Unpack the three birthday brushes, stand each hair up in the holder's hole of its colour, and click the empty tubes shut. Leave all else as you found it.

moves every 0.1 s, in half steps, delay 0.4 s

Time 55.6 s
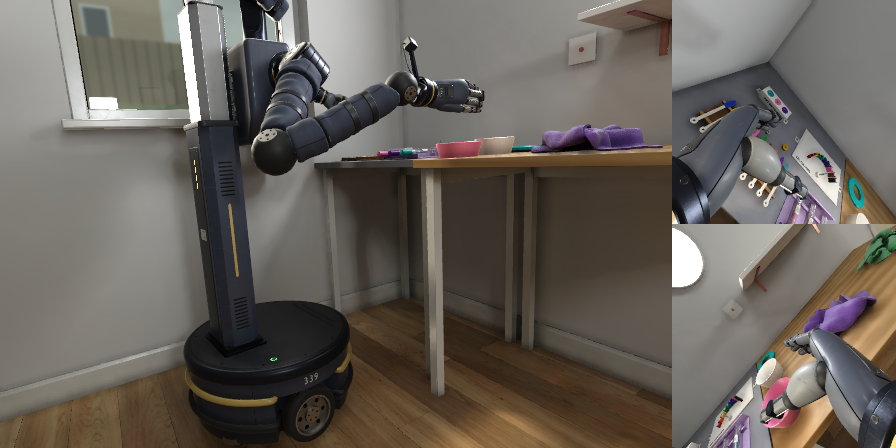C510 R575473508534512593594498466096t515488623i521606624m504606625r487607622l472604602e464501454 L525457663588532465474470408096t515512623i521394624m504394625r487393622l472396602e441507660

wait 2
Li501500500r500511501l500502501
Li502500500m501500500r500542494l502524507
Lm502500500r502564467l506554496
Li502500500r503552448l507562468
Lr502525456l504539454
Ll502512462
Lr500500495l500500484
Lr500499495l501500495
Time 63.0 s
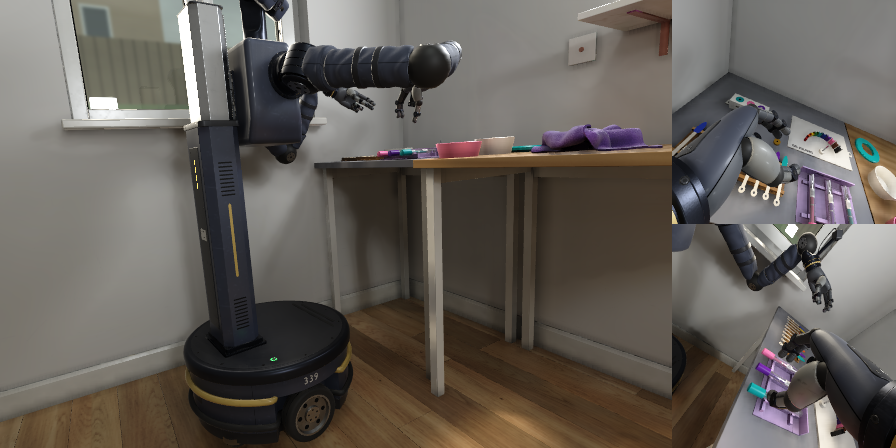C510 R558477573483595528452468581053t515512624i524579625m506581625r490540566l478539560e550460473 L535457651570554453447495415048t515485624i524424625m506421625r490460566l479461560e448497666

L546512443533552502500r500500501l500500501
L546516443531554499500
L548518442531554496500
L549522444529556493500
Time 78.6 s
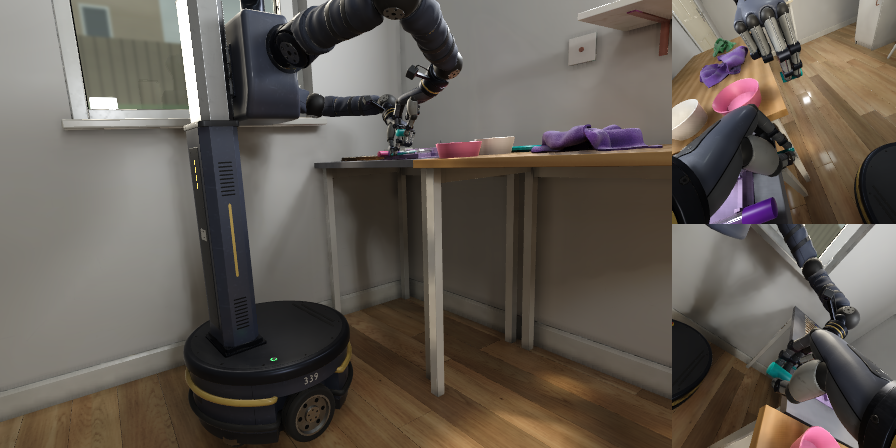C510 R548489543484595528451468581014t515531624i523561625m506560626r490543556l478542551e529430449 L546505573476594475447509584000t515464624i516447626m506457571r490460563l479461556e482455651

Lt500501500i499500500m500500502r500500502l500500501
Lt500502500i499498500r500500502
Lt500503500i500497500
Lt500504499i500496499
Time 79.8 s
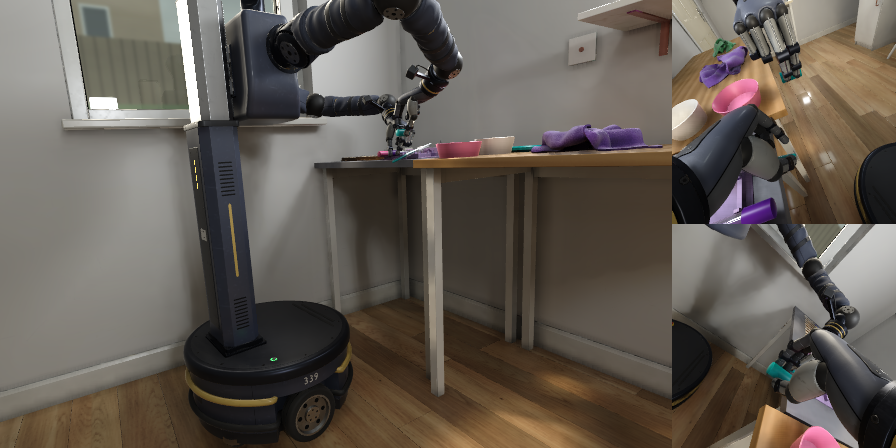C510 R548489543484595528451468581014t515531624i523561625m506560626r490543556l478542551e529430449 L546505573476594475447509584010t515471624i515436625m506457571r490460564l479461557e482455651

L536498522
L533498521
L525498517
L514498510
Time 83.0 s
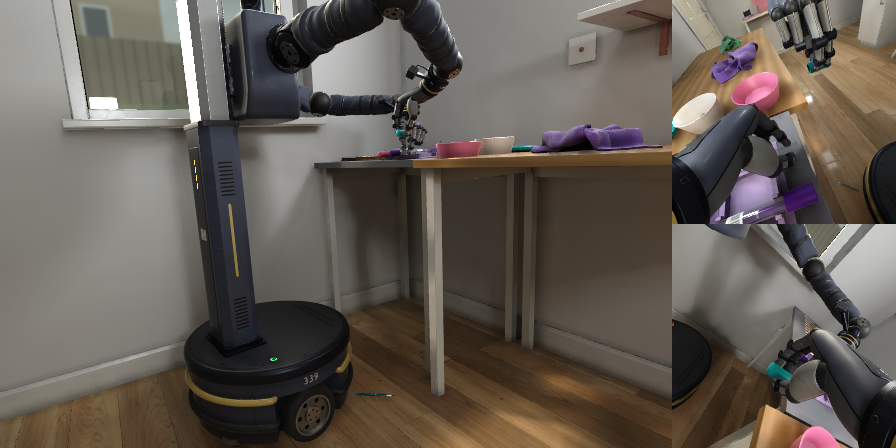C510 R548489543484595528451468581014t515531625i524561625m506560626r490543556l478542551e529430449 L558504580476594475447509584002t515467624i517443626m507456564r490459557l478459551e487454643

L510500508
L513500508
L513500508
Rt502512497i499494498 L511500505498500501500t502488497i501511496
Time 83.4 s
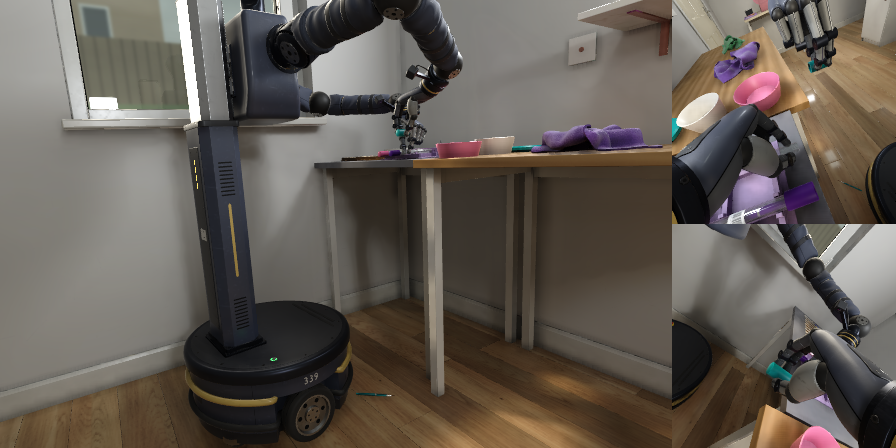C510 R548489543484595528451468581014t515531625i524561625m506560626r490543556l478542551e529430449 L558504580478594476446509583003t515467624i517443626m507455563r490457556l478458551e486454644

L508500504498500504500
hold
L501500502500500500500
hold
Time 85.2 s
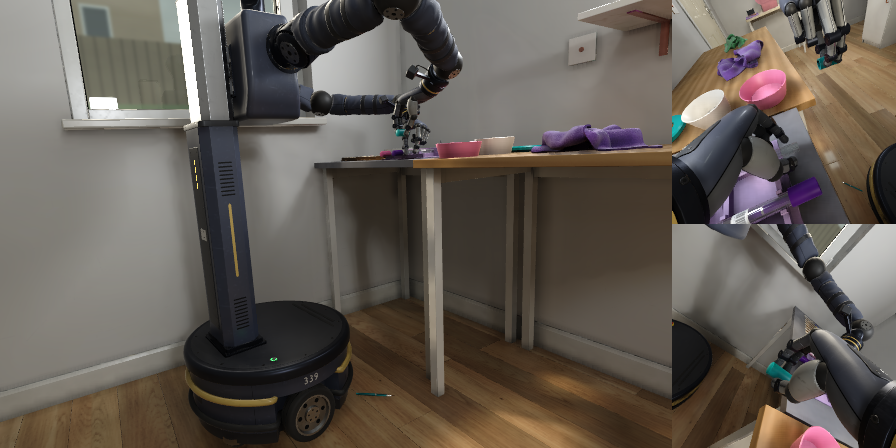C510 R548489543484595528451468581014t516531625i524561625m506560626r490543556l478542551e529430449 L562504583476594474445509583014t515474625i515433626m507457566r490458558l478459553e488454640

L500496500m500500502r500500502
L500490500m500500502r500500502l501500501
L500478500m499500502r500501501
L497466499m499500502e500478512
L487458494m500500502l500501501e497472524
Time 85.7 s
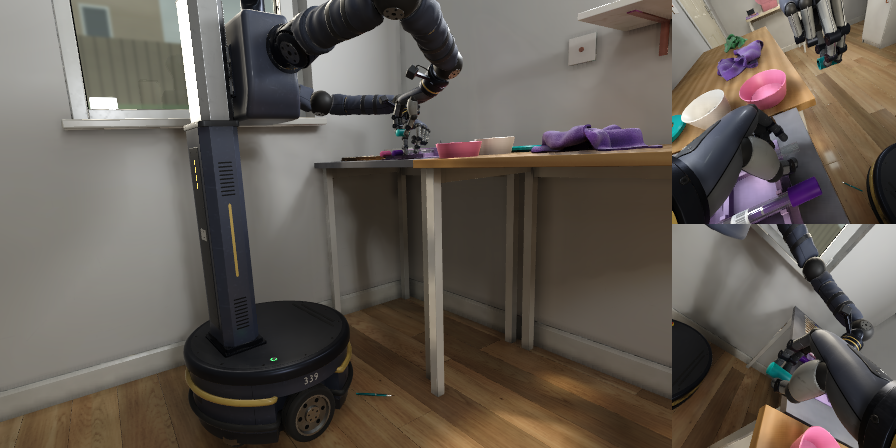C510 R548489543484595528451468581014t516531625i524561625m506560626r490543556l478542551e529430449 L562504583476594474445509583016t515475625i515431626m507457570r490459564l478460558e488454640

L475454488m500499502
L462452479
L456454474
L461464478
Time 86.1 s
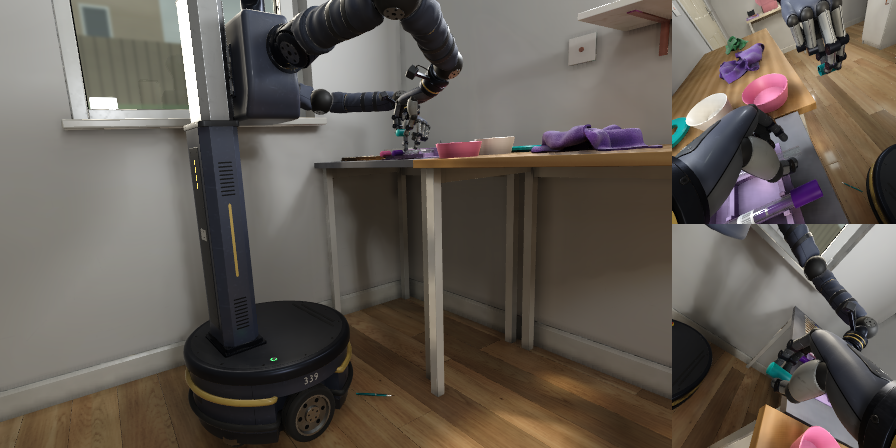C510 R548489543484595528451468581014t516531625i524561625m506560626r490543556l478542551e529430449 L562500582476594475445509583016t515475625i515431626m506457572r490460566l479460559e488452642

L473476484
L486488493
hold
Rt503512497i498493498
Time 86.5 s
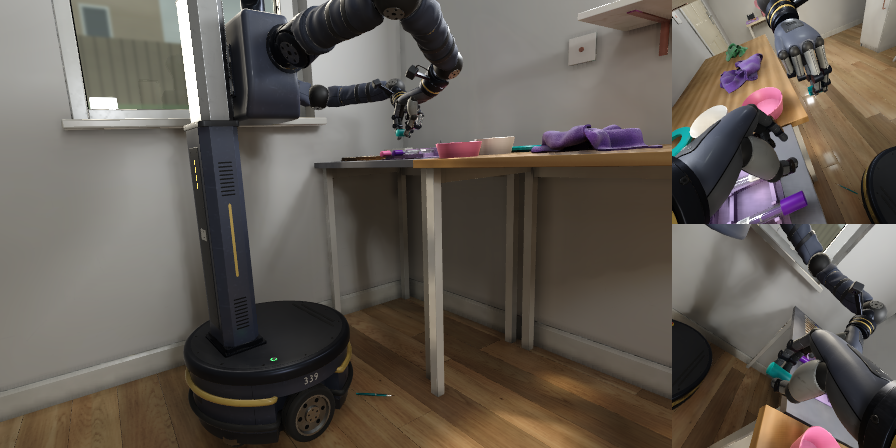C510 R548489543484595528451468581014t516531625i524561625m506560626r490543556l478542551e529430449 L555490578477594475445509583016t515475625i515431626m506456574r490460566l479461560e485447649

hold
L500500500
B498500494
B496500483
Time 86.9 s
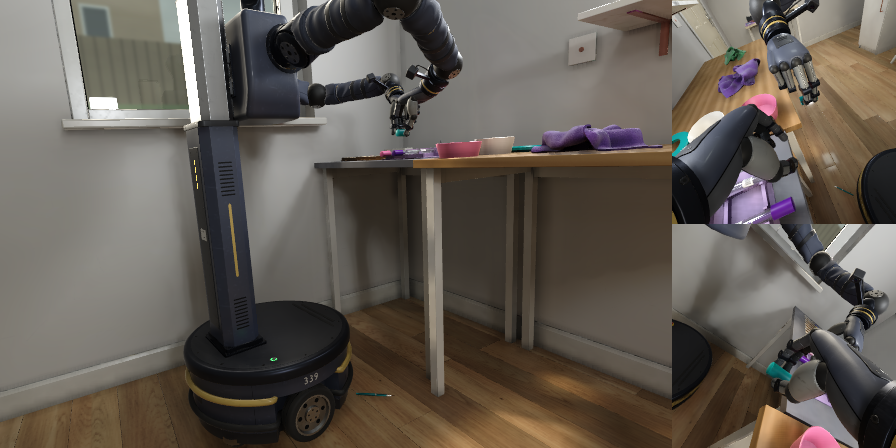C510 R548489543484595528451468581014t516531625i524561625m506560626r490543556l478542551e529430449 L551487576477594475445509583016t515475625i515431626m506456574r490460566l479461560e484445652

B493500470
L499498496 B490500459
R498500497t500512497i499492497 B487501449
R498500497500502500500 B485501440
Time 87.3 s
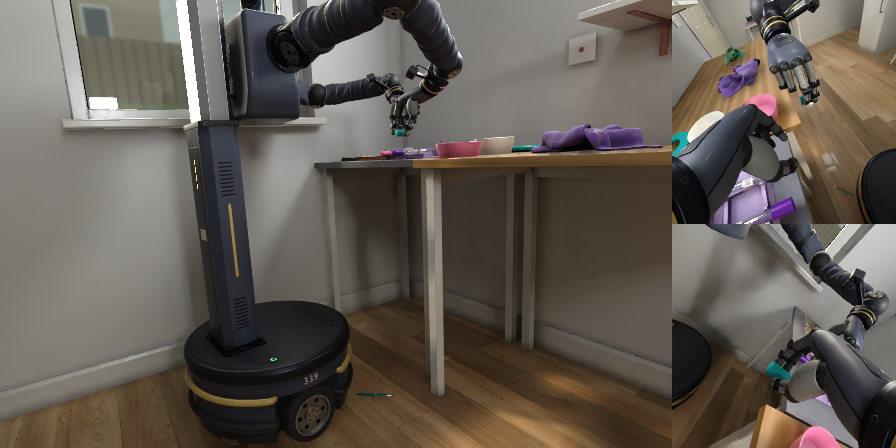C510 R548489543484595528452468581014t517531625i524561626m506559625r490543556l478542551e529430449 L551487576476594474446509583016t515475625i515431626m506456574r490460566l479461560e484445651

L498500497 B483501433
B481501428
R497498499 B480501423
B480501421
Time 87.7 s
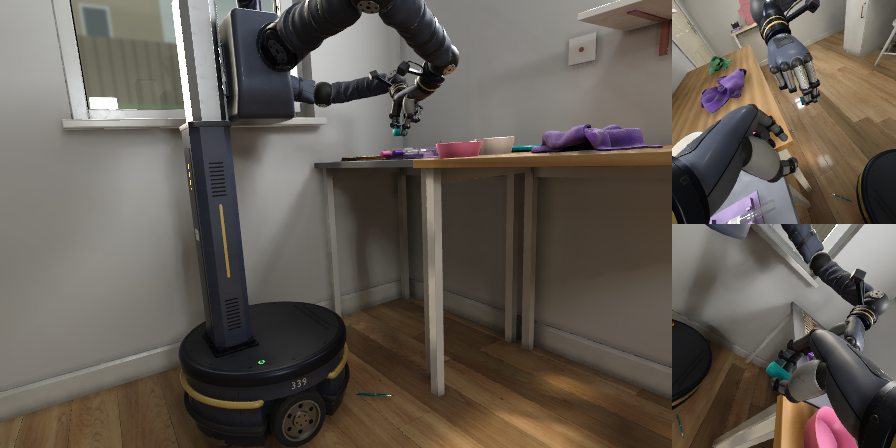C510 R543490528487595530461468586014t517531625i524561626m506559625r490543556l478542551e513430436 L550487560473594477456509589016t515475625i515431626m506456574r490460566l479461560e492445642

B481502421
B481502423
B482501428
B483501435
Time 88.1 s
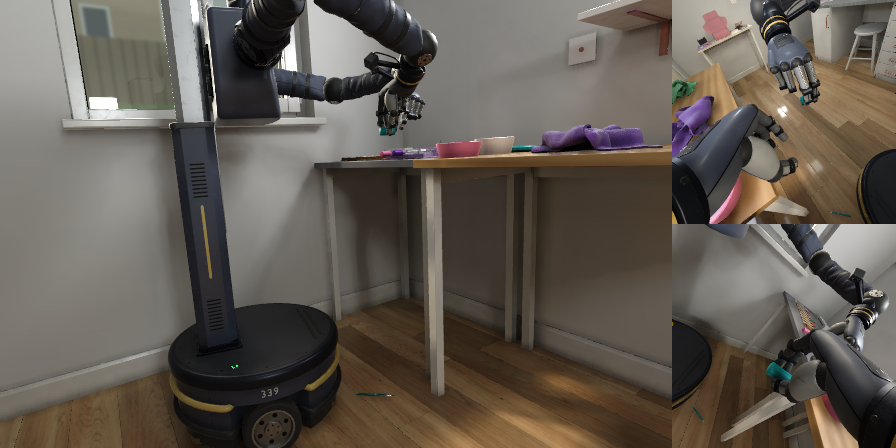C510 R531490505493595532478468592014t515530625i524560625m506560625r490543556l478542551e480429418 L543487535470594483473509596016t515475625i515431626m506456574r490460566l479461560e503445624

B485501441
R501500502 B487501449
L501500502 B489501459
L502500503 B492501471
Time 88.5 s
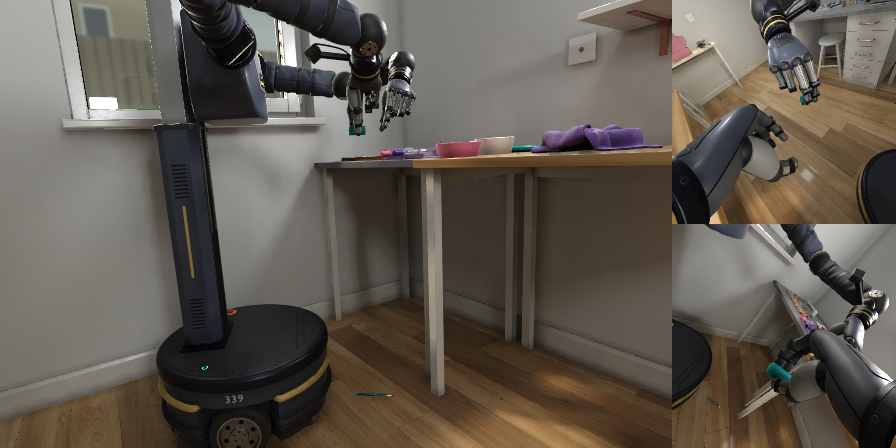C510 R509489479500595532500468595014t515530625i524560625m506560625r490543556l478542551e441429407 L529487505466594490496509600016t515475625i515431626m506456574r490460566l479461560e511445602

R502500503 B496500483
R505500504 L503500505
hold
L503500501
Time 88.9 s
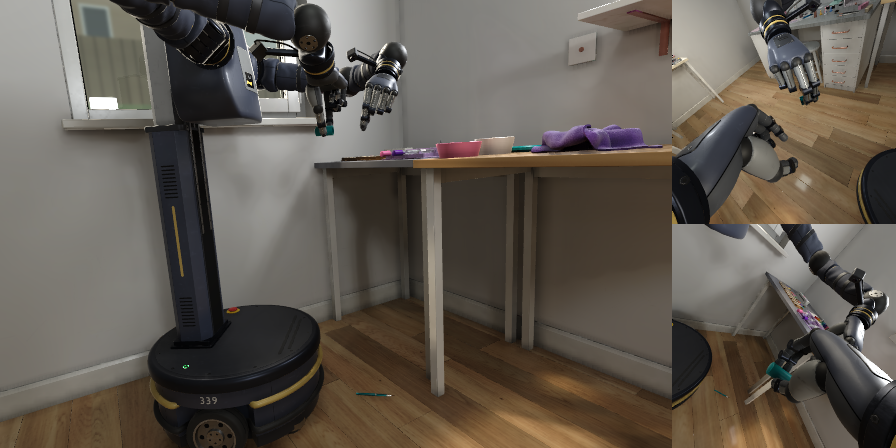C510 R491489464506595532516467593014t515530625i524560625m506560625r490543556l478542551e413429405 L514487487465594496512509599016t515475625i515431626m506456574r490460566l479461560e513445586

R497498499500498500500
R497498499
hold
hold
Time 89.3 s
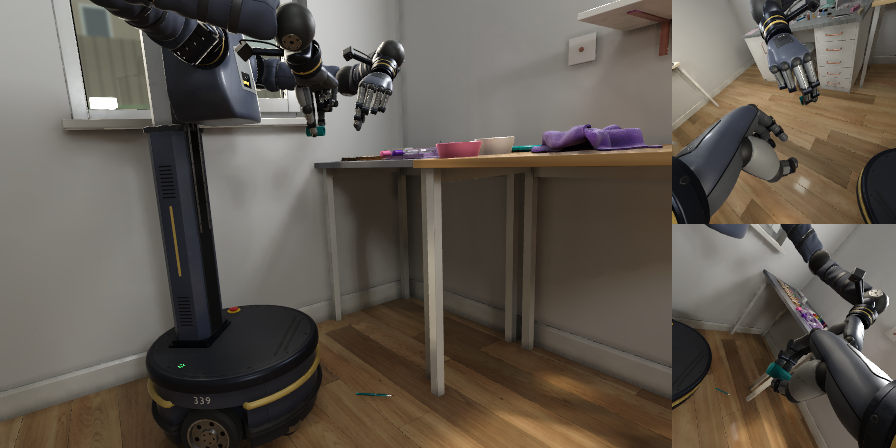C510 R486490461507595532520468592014t515530625i524560625m506560625r490543556l478542551e408430405 L511487483465594497517509598016t515475625i515431626m506456574r490460566l479461560e513445584

hold
R498504501 L500504500
R498510501e500510500 L500510500e500510500
R500518500e500520500 L500518500e500518500
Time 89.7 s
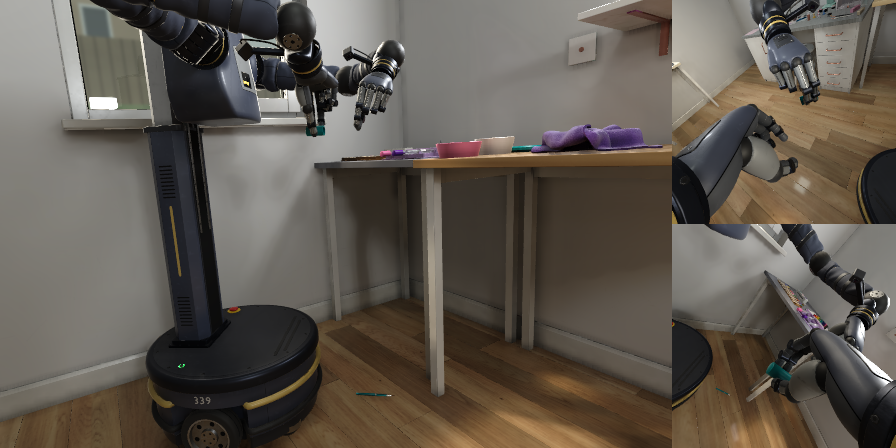C510 R486489461507595532519468593014t515530625i524560625m506560625r490543556l478542551e408430405 L510487483465594497517509598016t515475625i515431626m506456574r490460566l479461560e513445584

R500524500e500526500 L500524500e500526500
R500528500e500530500 L500528500e500530500
R500536500e500536500 L498536501e500536500
R500542500e500540500 L498542501e500540500
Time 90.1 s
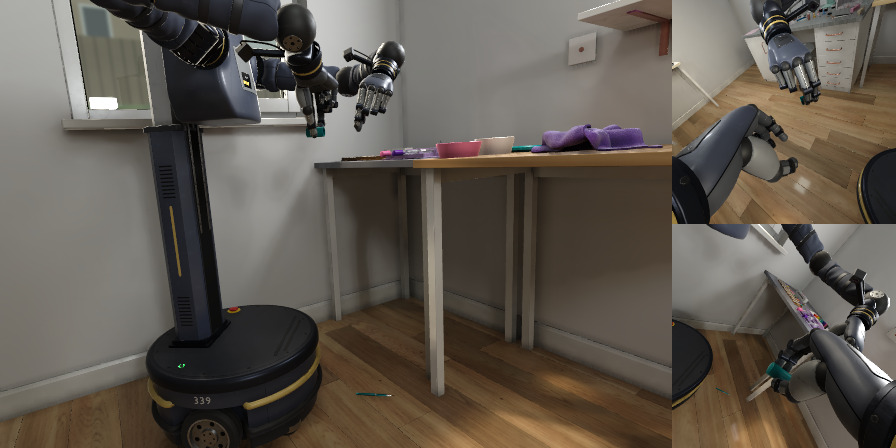C510 R486490461507595532519468593014t515530625i524560625m506560625r490543556l478542551e408431405 L511488483465594497517509598016t515475625i515431626m506456574r490460566l479461560e513446584

R500548500e502542499 L501548502e500544500
R500548500e502542499 L501548502e500546500
R500544500e500542500 L500544500e500544500
R501544502e500544500 L500544500e500544500
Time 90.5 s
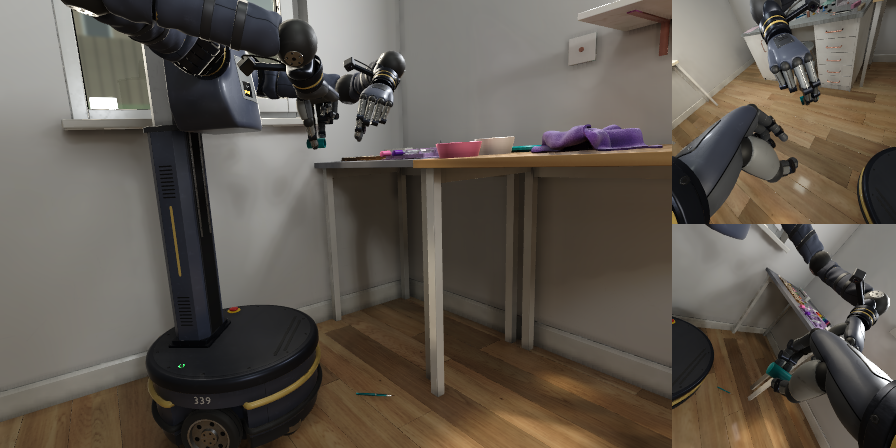C510 R486497461507595532519468593014t515530625i524560625m506560625r490543556l478542551e408437405 L510494483465594497517509598016t515475625i515431626m506456574r490460566l479461560e513453584

R500542500e500544500 L500542500e500544500
R500544500e500544500 L500544500e500544500
R500544500e500544500 L500542500e500544500
R498542501e500544500 L500542500e500544500
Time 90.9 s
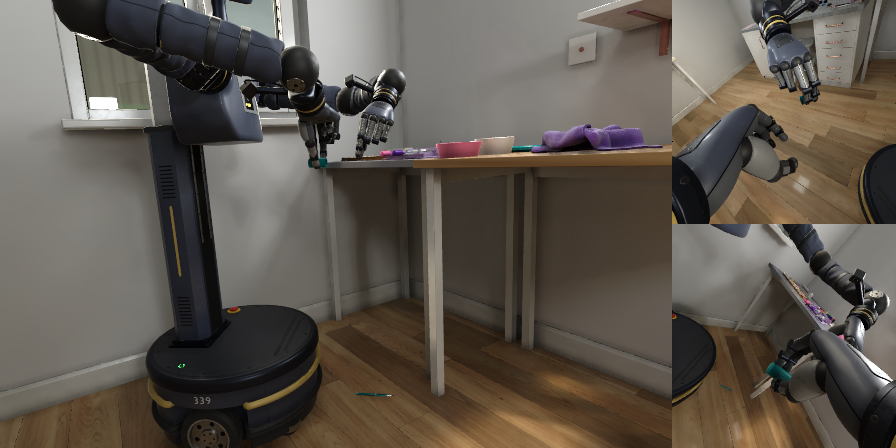C510 R486507461507595532519468593014t515530625i524560625m506560625r490543556l478542551e409446405 L511504483465594497517509598016t515475625i515431626m506456574r490460566l479461560e513462584

R500542500e500544500 L500542500e500544500
R500544500t502513496i499494498e500544500 L500544500e500544500
R500546500e500546500 L500546500e500544500
R500546500e500546500 L500546500e500546500
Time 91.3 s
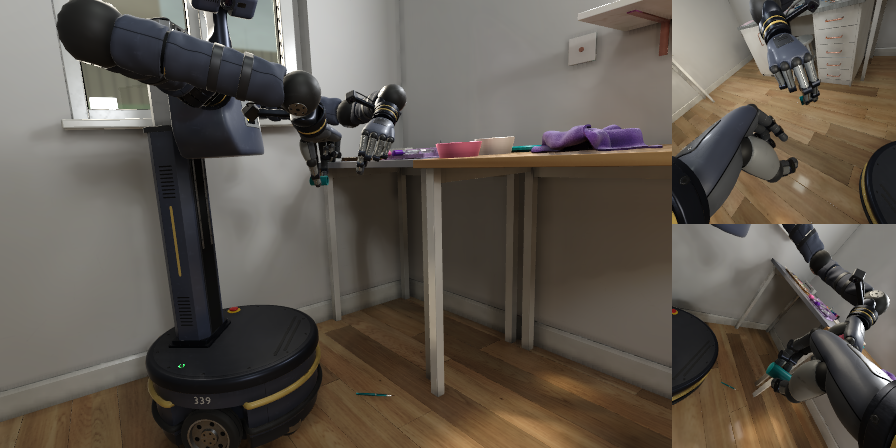C510 R486517461507595532519468593014t515530625i524560625m506560625r490543556l478542551e409456405 L511514483465594497517509598016t515475625i515431626m506456574r490460566l479461560e513472584

R500542500e500544500 L500542500e500544500
R498542501e500544500 L498544501e500544500
R501540502e500544500 L498542501e500542500
R500540500e500542500 L501540502e500542500
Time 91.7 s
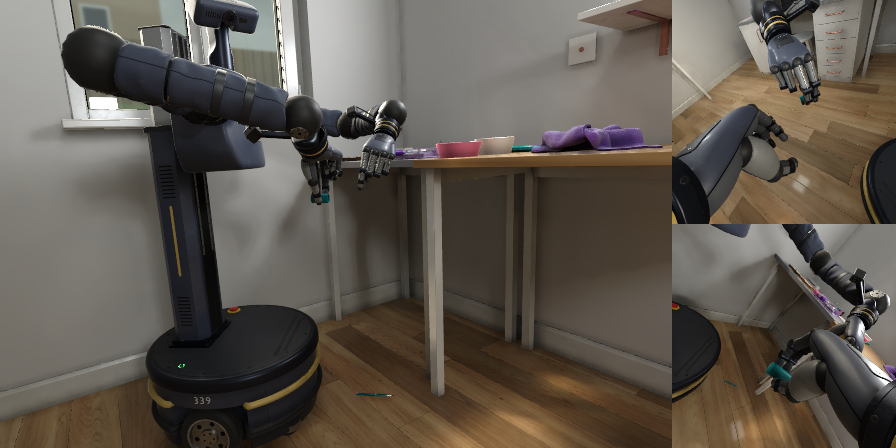C510 R486527461507595532519468593014t516531625i524561625m506560625r490543556l478542551e409466405 L511524483465594497517509598016t515475625i515431626m506456574r490460566l479461560e513482584

R500540500e500540500 L500538500e500540500
R500540500e500540500 L500540500e500540500
R500540500e500540500 L500540500e500540500
R500540500e500540500 L500540500e500540500
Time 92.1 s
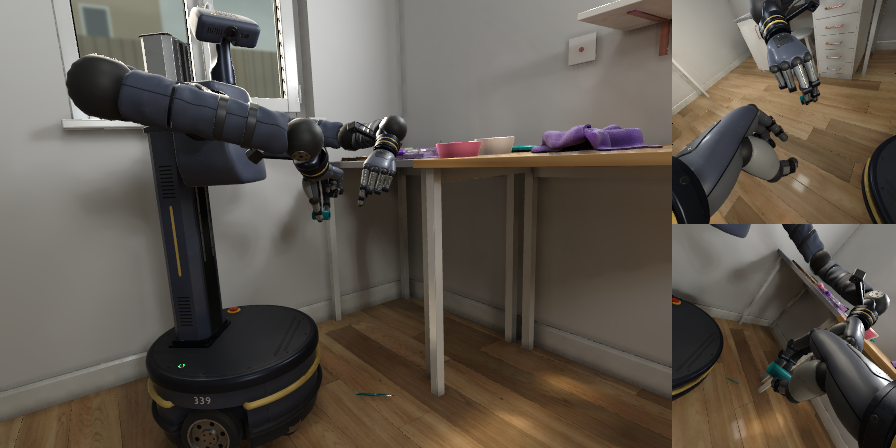C510 R486536461507595532519468593014t516531624i524561625m506560625r490543556l478542551e409475405 L510533483465594497517509598016t515475625i515431626m506456574r490460566l479461560e513491584

R500538500e500540500 L500538500e500540500
R500542500e500542500 L500542500e500542500
R498546501e500544500 L500544500e500544500
R498546501e500544500 L500546500e500546500
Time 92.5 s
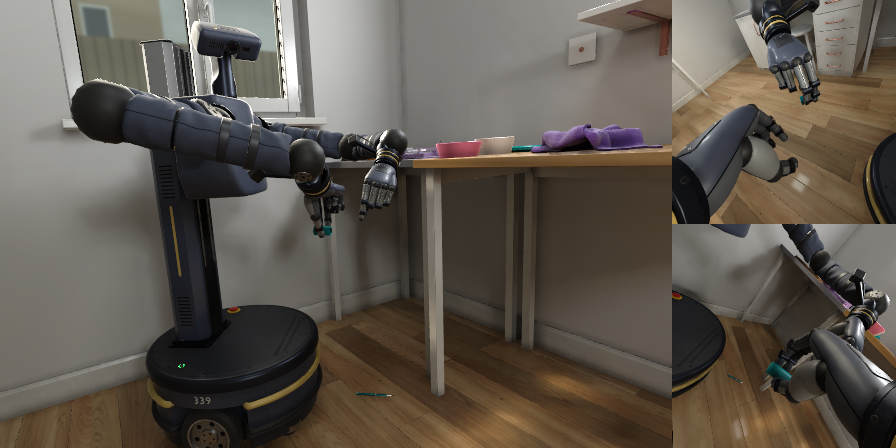C510 R486545461507595532519468593014t516531624i524561625m506560625r490543556l478542551e409484405 L511542483465594497517509598016t515475625i515431626m506456574r490460566l479461560e513500584

R500544500e500544500 L500544500e500544500
R500542500e500544500 L498544501e500544500
R501542502e500544500 L500544500e500544500
R501542502e500544500 L501542502e500542500
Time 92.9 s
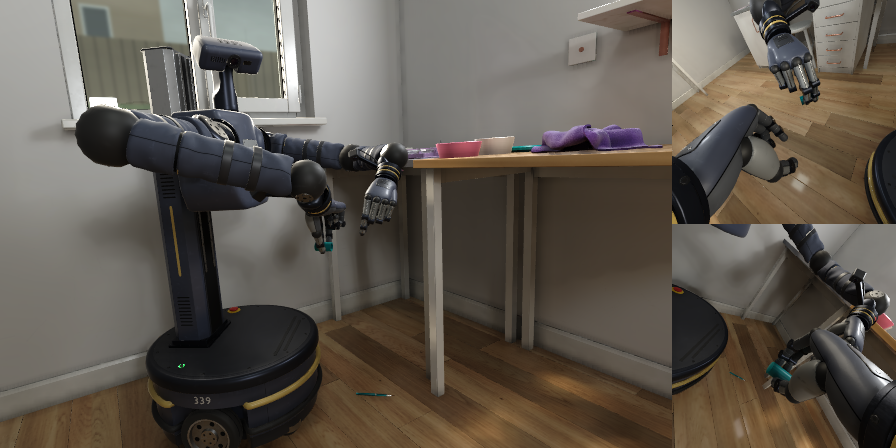C510 R486554461507595532519468593014t516531624i524561625m506560625r490543556l478542551e409493405 L511551483465594497517509598016t515475625i515431626m506456574r490460566l479461560e513509584

R500542500e500542500 L500540500e500540500
R500538500e500540500 L500538500e500540500
R500540500e500540500 L500540500e500540500
R500540500e500540500 L500540500e500540500
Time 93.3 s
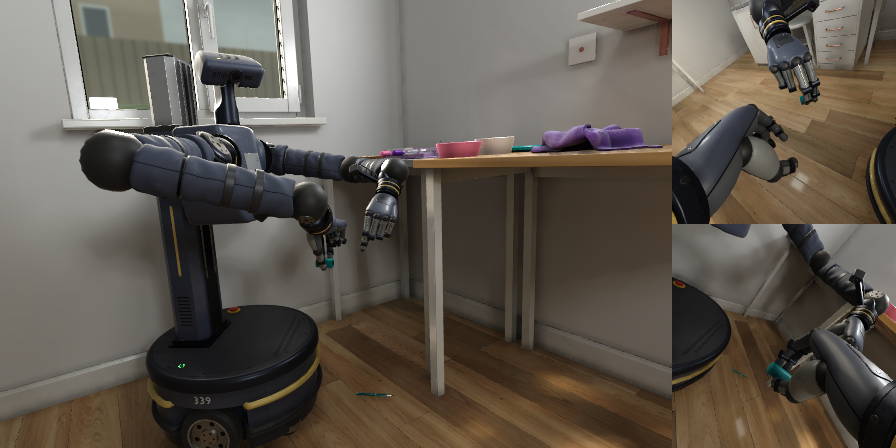C510 R486562461507595532519468593014t516531624i524561625m506560625r490543556l478542551e409502405 L510559483465594497517509598016t515475625i515431626m506456574r490460566l479461560e513519584

R500540500e500540500 L500540500e500540500
R498540501e500540500 L500540500e500540500
R498540501e500540500 L498540501e501542502
R500540500e500542500 L500540500e501542502
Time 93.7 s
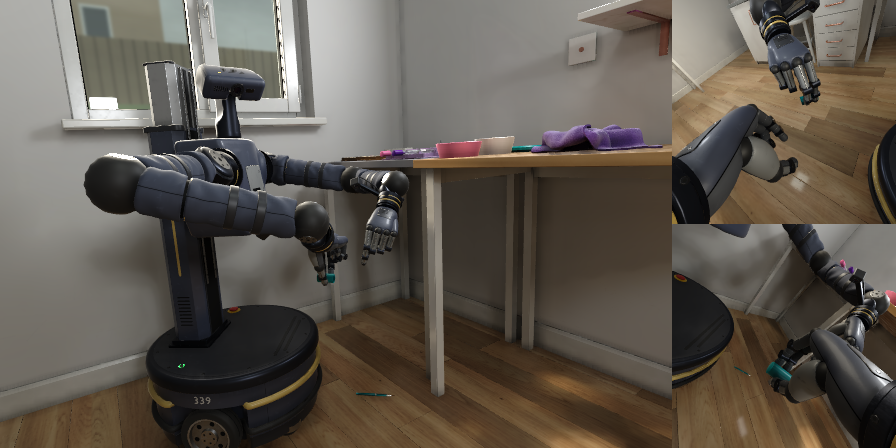C510 R486572461507595532519468593014t516531624i524561625m506560625r490543556l478542551e409511405 L511569483465594497517509598016t515475625i515431626m506456574r490460566l479461560e513527584

R500538500e498544501 L501536502e501540502
R500532500e497540499 L500532500e501536502
R500524500e498530501 L500526500e500528500
R500518500e500520500 L500518500e500520500
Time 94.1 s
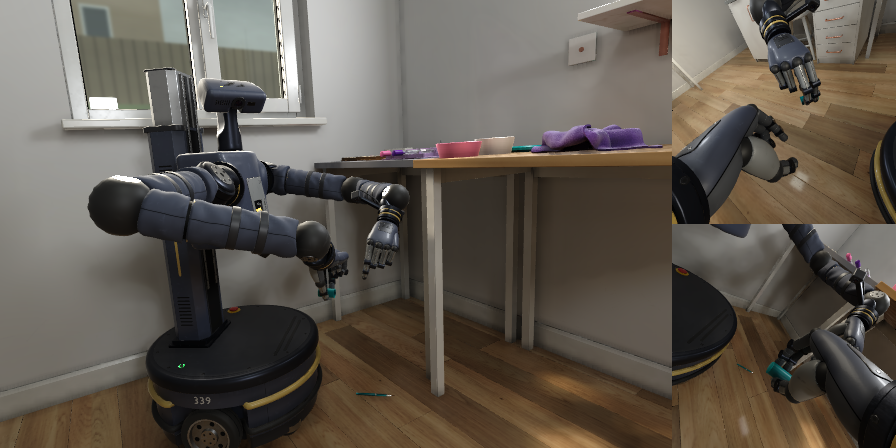C510 R486580461507595532519468593014t516531624i524561625m506560625r490543556l478542551e409520405 L511577483465594497517509598016t515475625i515431626m506456574r490460566l479461560e513536584

R500512500e500510500 L500512500
Re500504500
hold
hold
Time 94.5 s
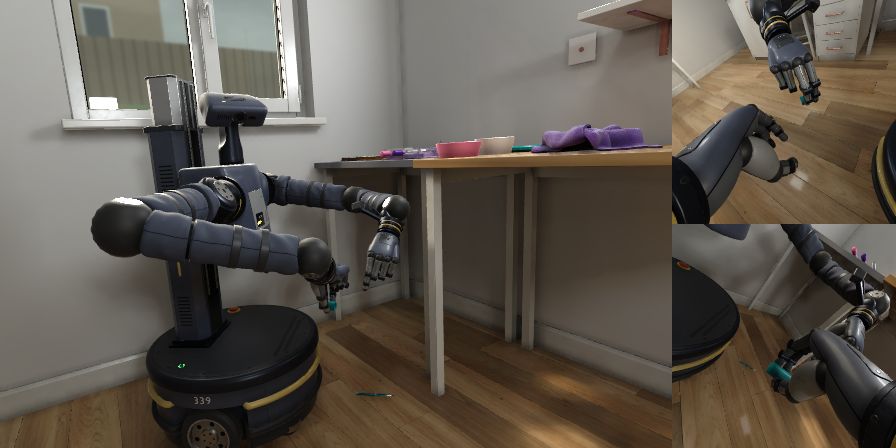C510 R486588461507595532519468593014t516531624i524561625m506560625r490543556l478542551e408528405 L511585483465594497517509598016t515475625i515431626m506456574r490460566l479461560e513544584

hold
R500508500e500510500 L498508501e500508500
R500522500e500522500 L498522501e500522500
R500536500e500536500 L501536502e500536500
R500548500t500512497m500496499e502544499 L501548502e500546500
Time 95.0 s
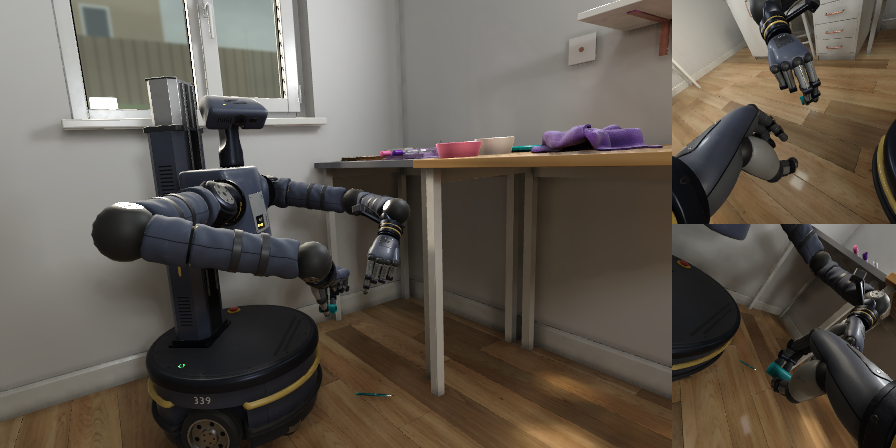C510 R486589461507595532519468593014t516531624i524561625m506560625r490543556l478542551e408530405 L511586483465594497517509598016t515475625i515431626m506456574r490460566l479461560e513545584

R500552500e503546501 L500554500e500550500
R500550500e502546499 L500550500e499548498
R500546500e500546500 L500544500e500544500
R501544502t502512497m499494498e500544500 L500544500e500544500
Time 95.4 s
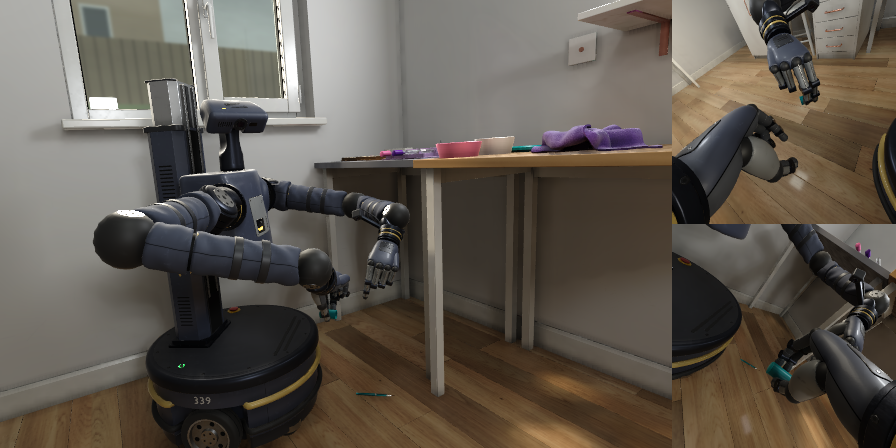C510 R486594461507595532519468593014t516531624i524561625m506560625r490543556l478542551e408534405 L510591483465594497517509598016t515475625i515431626m506456574r490460566l479461560e513549584

R498544501e500542500 L500542500e500544500
R500542500e500542500 L500542500e500542500
R500538500e500542500 L500540500e500540500
R500534500e498540501 L500536500e500538500
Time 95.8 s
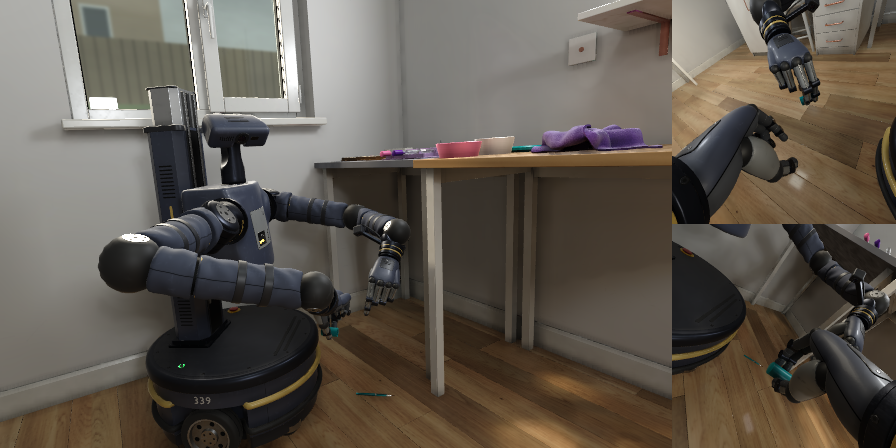C510 R486604461507595532519468593014t515531625i524561625m507560626r490543556l478542551e409544405 L510602483465594497517509598016t515475625i515431626m506456574r490460566l479461560e513560584

R500524500e497534499 L500524500e502530499
hold
hold
hold
